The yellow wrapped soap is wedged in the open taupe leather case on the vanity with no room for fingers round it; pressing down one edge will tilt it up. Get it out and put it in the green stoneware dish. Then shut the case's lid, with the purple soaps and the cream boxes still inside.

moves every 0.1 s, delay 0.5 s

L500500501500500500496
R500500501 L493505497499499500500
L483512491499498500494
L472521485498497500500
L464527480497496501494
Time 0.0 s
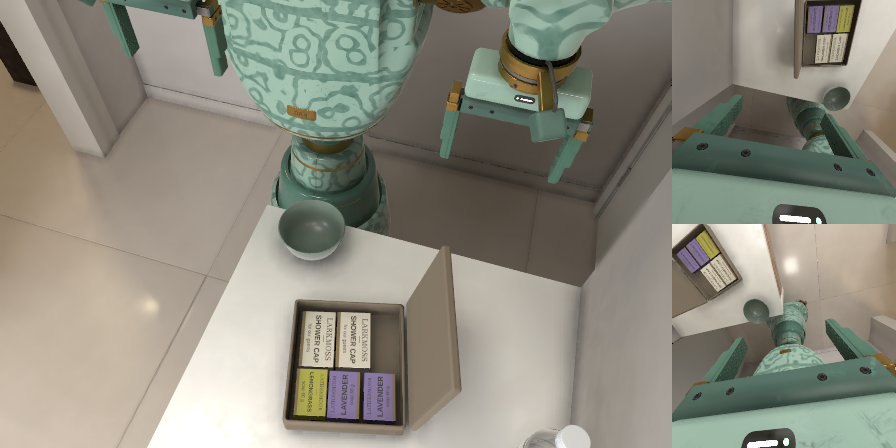C556 R450613385500600500405500530110e396571432 L545622352501600500405501530110e597585398

L460530479497496501500
L459530479496496501494
L459530478496496501500
L459530478496496502493
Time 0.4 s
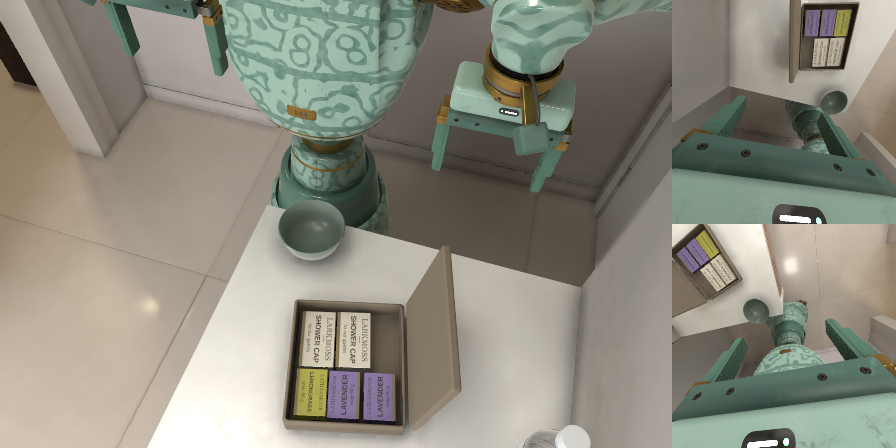C556 R450613385500600500405500530110e396571432 L538627349501600499404501527100e593586393

L459532479496496502500
L461533479496495501493
L464536481496495501500
L467540483496496501493
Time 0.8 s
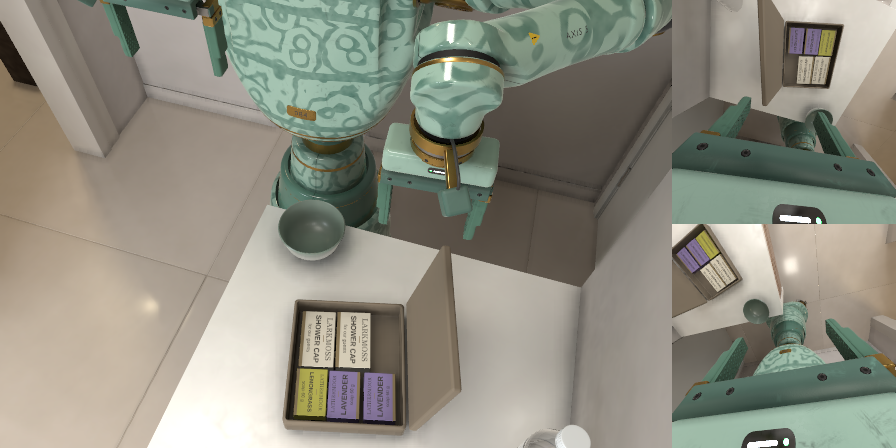C556 R450613385500600500405500530110e396571432 L522640339501600495402502521088e580589383

L472545485496496502500
L478550487496496501493
L483553490496496501500
L486554492496497501495
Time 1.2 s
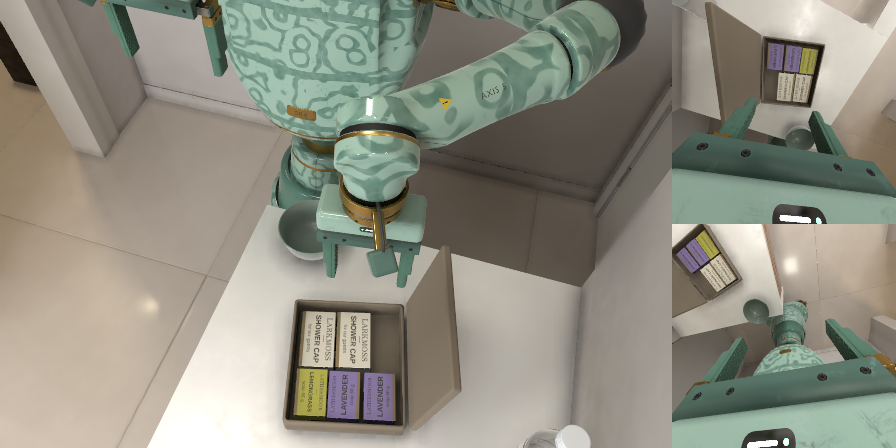C556 R450613385500600500405500530110e396571432 L505654330500600491401502515074e565595375

L489551494497497501500
L491544495497497501500
L493531497
L497514498
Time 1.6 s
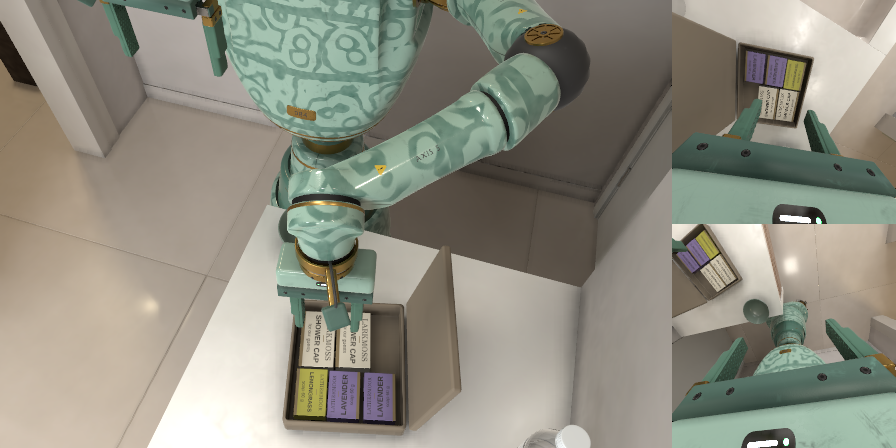C556 R450613385500600500405500530110e396571432 L495675324500599486400501509060e555606370

R500499501 L499504499
hold
hold
hold
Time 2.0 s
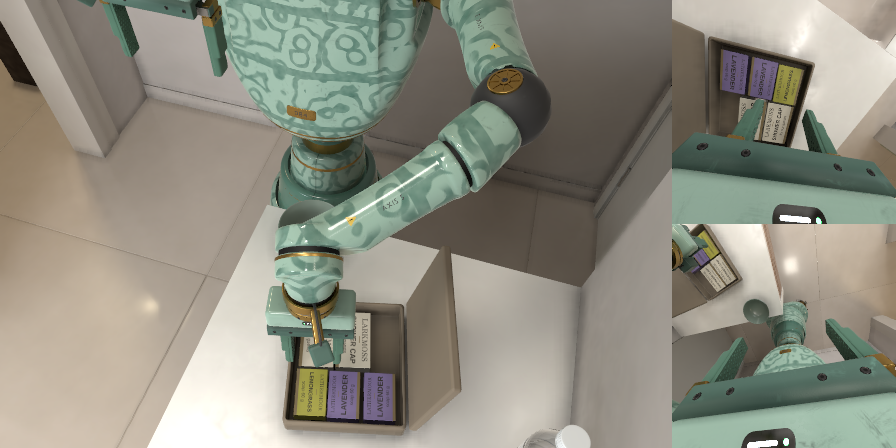C556 R450613385500600500405500530110e396571432 L491694322500599483400501505055e549617368

L501499501
L501503501500499500460
L500516503500499500460e497505500
L498529505500499500460
L499531504500500500485
L500527502
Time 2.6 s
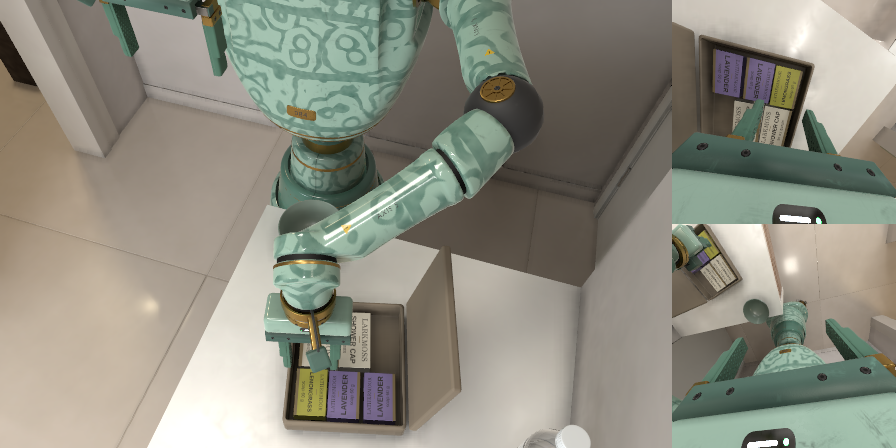C556 R450613385500600500405500530110e396571432 L490695322499599483400500505055e549618368

L500520500499500500500
L500515499
L500508495499500500500
L501507493497500500500
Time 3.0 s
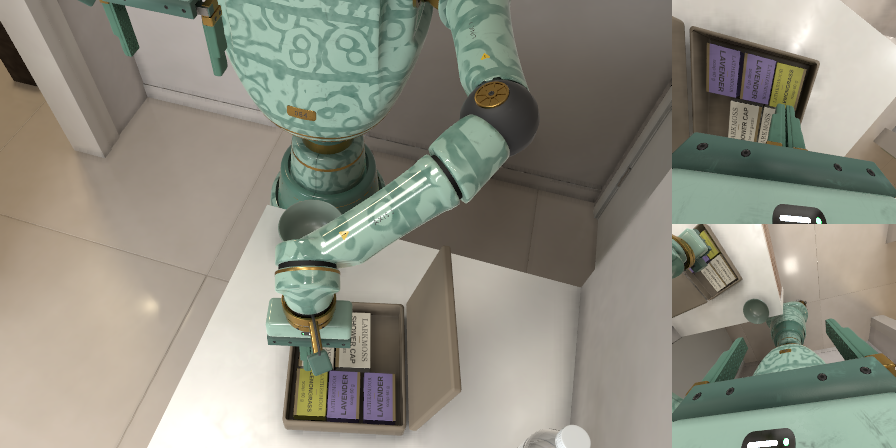C556 R450613385500600500405500530110e396571432 L490703323500599483400500504000e546623368

L501507495490500500500
L502507501484500500500
L502507506482500500500
L502508507482500501500
